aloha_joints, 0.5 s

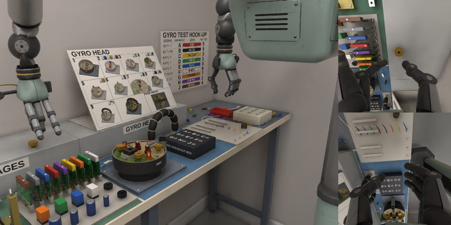R joints 114 65 -129 131 -71 -3 -26, 378 -320 203, -1 -1 -100, -100 4 1, 44, tips 0 -32 145, 23 30 147, 0 30 147, -23 30 147. L joints 93 32 -114 64 -69 12 -65, 641 297 159, 0 -2 -100, 99 -16 0, 33, tips 0 26 145, 23 -103 129, 0 -24 147, -23 -102 129. Torso joints 843. Base. Camera -134 651 427, 60 -75 -28, -78 -63 0
[1.615, 0.556, -1.998, 1.124, -1.204, 0.214, -1.136, 0.26, 0.000, 0.026, 0.145, 0.023, -0.103, 0.129, 0.000, -0.024, 0.147, -0.023, -0.102, 0.129, 1.991, 1.142, -2.248, 2.287, -1.246, -0.059, -0.456, 0.35, 0.000, -0.032, 0.145, 0.023, 0.030, 0.147, 0.000, 0.030, 0.147, -0.023, 0.030, 0.147, 0.843, 0.000, 0.000, 0.000]

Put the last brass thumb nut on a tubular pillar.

[1.600, 0.529, -1.989, 1.021, -1.221, 0.236, -1.074, 0.26, 0.000, 0.027, 0.145, 0.023, -0.102, 0.129, 0.000, -0.024, 0.147, -0.023, -0.103, 0.129, 1.991, 1.142, -2.248, 2.287, -1.246, -0.059, -0.455, 0.35, 0.000, -0.031, 0.145, 0.023, 0.030, 0.147, 0.000, 0.031, 0.147, -0.023, 0.030, 0.147, 0.843, 0.000, 0.000, 0.000]
